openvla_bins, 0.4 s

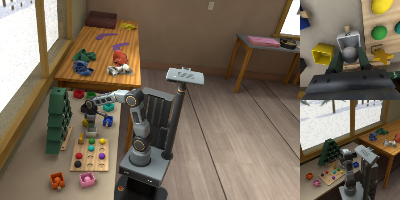R -419 175 1879, -14 85 51, 6 52 -85, 41. Base. Camera 1261, 13 -85 -51

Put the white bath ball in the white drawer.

127 146 138 130 128 128 131 128 128 128
